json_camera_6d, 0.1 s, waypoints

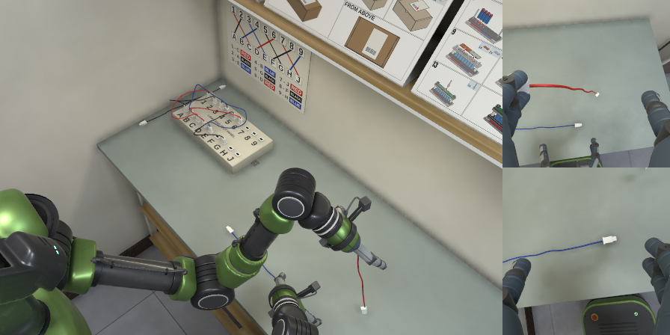R 117 332 1137, 31 22 93, 54 76 -36, 123, tips 0 -71 146, 12 69 146, -12 69 147. L 233 154 980, 53 26 81, 50 67 -54, 123, tips 0 71 146, 12 -69 146, -12 -70 147. Base. Camera 1218, 0 -65 -76
{"right": {"position": [0.117, 0.332, 1.137], "rotation": [0.780, -0.615, -0.116, 0.545, 0.759, -0.357], "gripper": 0.123, "thumb": [0.000, -0.071, 0.146], "index": [0.012, 0.069, 0.146], "middle": [-0.012, 0.069, 0.147]}, "left": {"position": [0.233, 0.154, 0.980], "rotation": [0.684, -0.694, -0.225, 0.504, 0.672, -0.543], "gripper": 0.123, "thumb": [0.000, 0.071, 0.146], "index": [0.012, -0.069, 0.146], "middle": [-0.012, -0.070, 0.147]}, "base": [0.000, 0.000, 0.000]}

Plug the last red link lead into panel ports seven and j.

{"right": {"position": [0.117, 0.332, 1.137], "rotation": [0.774, -0.622, -0.115, 0.555, 0.755, -0.350], "gripper": 0.123, "thumb": [0.000, -0.070, 0.146], "index": [0.012, 0.069, 0.146], "middle": [-0.012, 0.069, 0.146]}, "left": {"position": [0.250, 0.173, 0.981], "rotation": [0.736, -0.650, -0.191, 0.476, 0.697, -0.537], "gripper": 0.123, "thumb": [0.000, 0.071, 0.146], "index": [0.012, -0.070, 0.146], "middle": [-0.012, -0.068, 0.147]}, "base": [0.000, 0.000, 0.000]}
